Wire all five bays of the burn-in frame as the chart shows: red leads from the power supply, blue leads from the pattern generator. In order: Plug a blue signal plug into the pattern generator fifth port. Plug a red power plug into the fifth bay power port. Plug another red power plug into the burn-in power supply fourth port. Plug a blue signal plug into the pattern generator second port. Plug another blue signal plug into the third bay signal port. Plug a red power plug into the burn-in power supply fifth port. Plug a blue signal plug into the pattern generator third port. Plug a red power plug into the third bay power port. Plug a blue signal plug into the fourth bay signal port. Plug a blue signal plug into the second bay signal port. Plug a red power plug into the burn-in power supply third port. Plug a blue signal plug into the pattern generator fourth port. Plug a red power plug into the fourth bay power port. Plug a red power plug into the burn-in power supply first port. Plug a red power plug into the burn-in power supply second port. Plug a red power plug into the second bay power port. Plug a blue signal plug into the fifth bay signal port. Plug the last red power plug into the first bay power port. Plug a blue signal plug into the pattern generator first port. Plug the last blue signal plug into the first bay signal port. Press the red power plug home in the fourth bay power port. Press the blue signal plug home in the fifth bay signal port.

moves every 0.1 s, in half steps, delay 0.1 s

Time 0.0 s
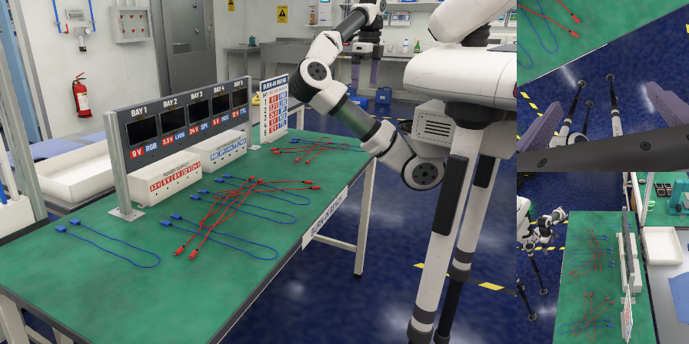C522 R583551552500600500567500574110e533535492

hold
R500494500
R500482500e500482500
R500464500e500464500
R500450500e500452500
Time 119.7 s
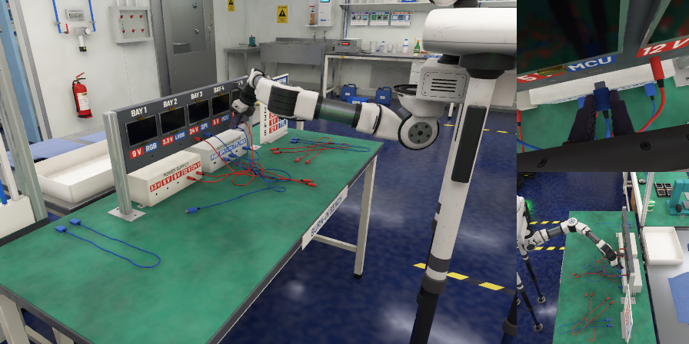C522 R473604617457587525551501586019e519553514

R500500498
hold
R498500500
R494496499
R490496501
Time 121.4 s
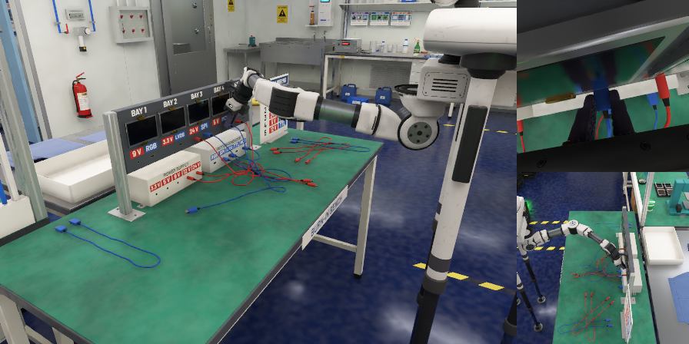C522 R467603619458588525551500586019e520555519

R498500498e500490488
R502500496
hold
hold
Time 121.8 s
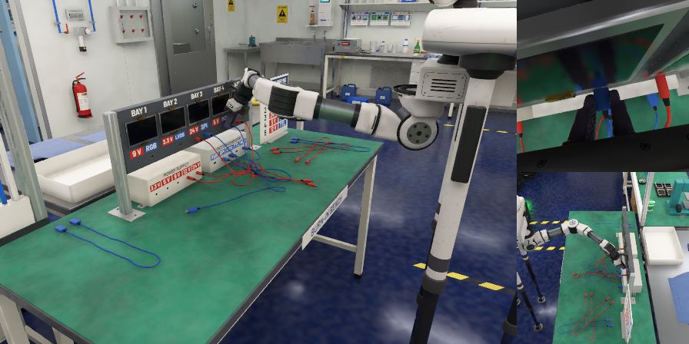C522 R467603619457586526551500586019e519553518

R502500496498498500515
hold
hold
hold
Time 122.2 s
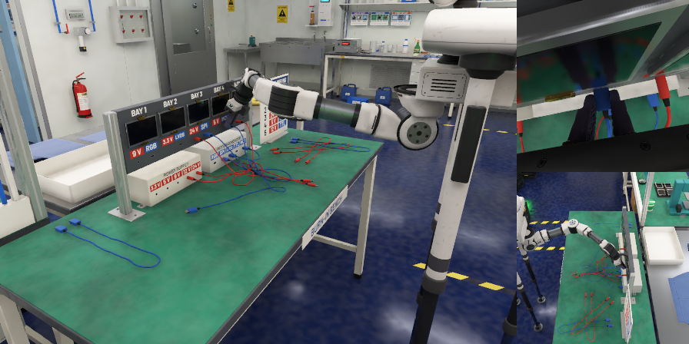C522 R467603619457586526551500586019e519553518

hold
hold
hold
hold
R511486495
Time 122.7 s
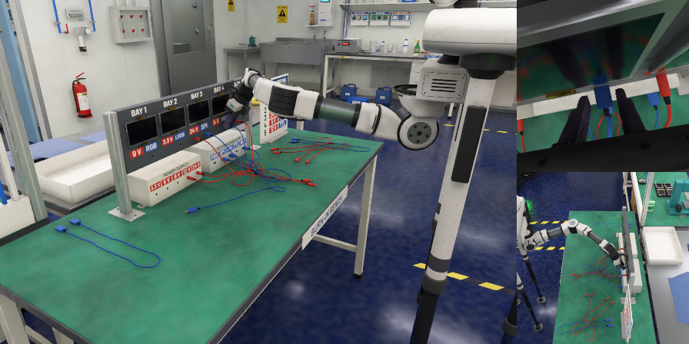C522 R468603619457587525551500586034e519553518

R520472486
R527462461500496500500
R522466434500488500500
R505490408500480500500e496480423
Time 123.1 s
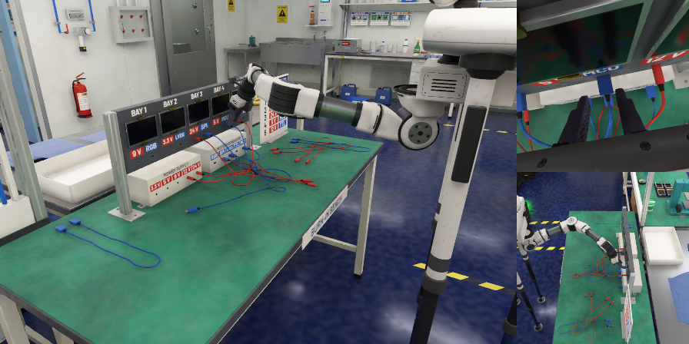C522 R472597612456586524548500588034e519549510

R485518393500474500500e498486417
R472536386500470498500
R470536383500468498500
R470536383498468498500e505504424
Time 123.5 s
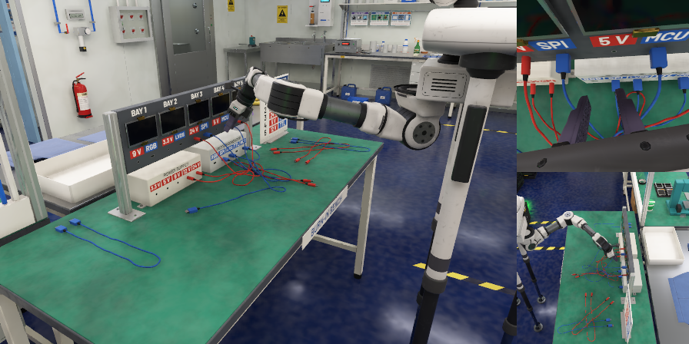C522 R468602590452586515530500595034e519548494

R470536383498468500500e509502427
R472536386500470500500e511504429
R472536386500470500500e513508429
R472536384500470500500e514510433
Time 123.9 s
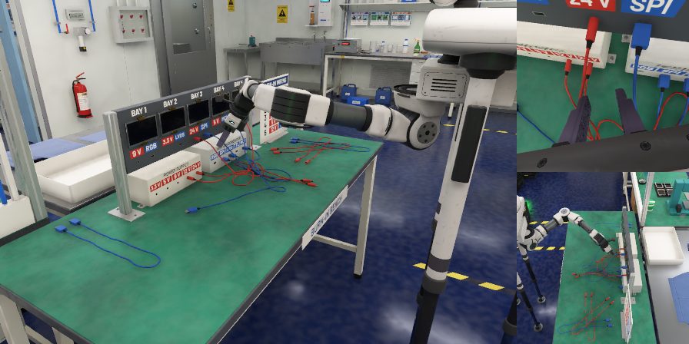C522 R463608570450586506512500599034e520549483

R472536384498468500500e516512437
R472536384500468500500e518512440
R472536386500468498500e519512442
R472536384500470498500e519512448
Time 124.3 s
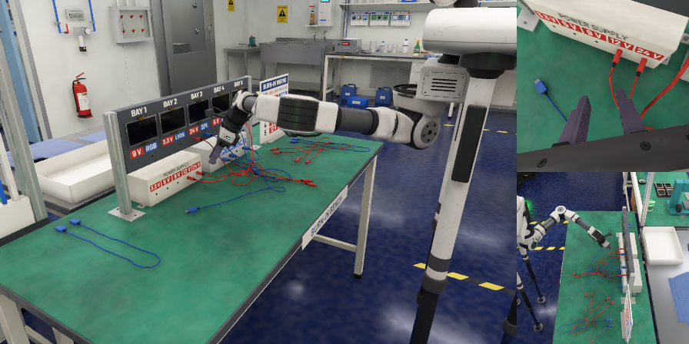C522 R458615547450586495490500600034e523551469

R472534386498470500500e520512450
R472536388498468500500e520514454
R473540396500468500500e514518466
R472546418500470500500
